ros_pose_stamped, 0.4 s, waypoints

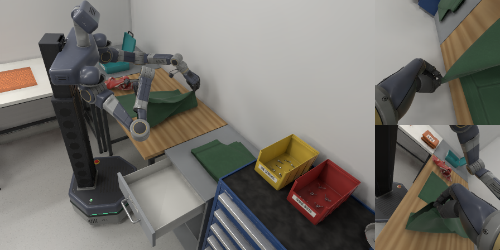R 290 -40 1018, 0 0 -100, -35 94 0, 0, tips 10 54 118, 18 54 124, 1 62 127, -13 52 122, -27 54 109. L 667 164 940, 29 25 -93, -65 76 0, 0, tips 15 -48 122, 23 -58 127, 4 -51 124, -12 -49 122, -28 -51 109. Base. Camera 309 -1314 1857, 17 75 -63, 98 -16 8
right_pose: {position: {x: 0.2897, y: -0.0400, z: 1.0178}, orientation: {x: -0.176, y: 0.984, z: 0.000, w: 0.001}}
right_gripper: {position: 0.0000}
right_thumb: {thumb_x: 0.0101, thumb_y: 0.0536, thumb_z: 0.1182}
right_index: {index_x: 0.0179, index_y: 0.0536, index_z: 0.1241}
right_middle: {middle_x: 0.0015, middle_y: 0.0620, middle_z: 0.1269}
right_ring: {ring_x: -0.0125, ring_y: 0.0519, ring_z: 0.1219}
right_little: {little_x: -0.0272, little_y: 0.0540, little_z: 0.1090}
left_pose: {position: {x: 0.6666, y: 0.1635, z: 0.9396}, orientation: {x: -0.342, y: 0.920, z: 0.067, w: 0.182}}
left_gripper: {position: 0.0000}
left_thumb: {thumb_x: 0.0155, thumb_y: -0.0481, thumb_z: 0.1219}
left_index: {index_x: 0.0228, index_y: -0.0584, index_z: 0.1268}
left_middle: {middle_x: 0.0037, middle_y: -0.0508, middle_z: 0.1236}
left_ring: {ring_x: -0.0121, ring_y: -0.0488, ring_z: 0.1216}
left_little: {little_x: -0.0279, little_y: -0.0512, little_z: 0.1094}
base: {forward: 0.0000, left: 0.0000, turn_left: 0.000}

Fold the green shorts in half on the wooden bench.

right_pose: {position: {x: 0.2703, y: 0.0031, z: 1.0310}, orientation: {x: -0.177, y: 0.984, z: 0.001, w: 0.002}}
right_thumb: {thumb_x: 0.0201, thumb_y: 0.0764, thumb_z: 0.1041}
right_index: {index_x: 0.0199, index_y: 0.0363, index_z: 0.1156}
right_middle: {middle_x: 0.0045, middle_y: 0.0468, middle_z: 0.1196}
right_ring: {ring_x: -0.0125, ring_y: 0.0526, ring_z: 0.1219}
right_little: {little_x: -0.0270, little_y: 0.0540, little_z: 0.1090}
left_pose: {position: {x: 0.6548, y: 0.1906, z: 0.9477}, orientation: {x: -0.335, y: 0.922, z: 0.066, w: 0.182}}
left_thumb: {thumb_x: 0.0167, thumb_y: -0.0596, thumb_z: 0.1169}
left_index: {index_x: 0.0205, index_y: -0.0428, index_z: 0.1209}
left_middle: {middle_x: 0.0043, middle_y: -0.0509, middle_z: 0.1233}
left_ring: {ring_x: -0.0121, ring_y: -0.0487, ring_z: 0.1216}
base: {forward: 0.0000, left: -0.0001, turn_left: 0.000}
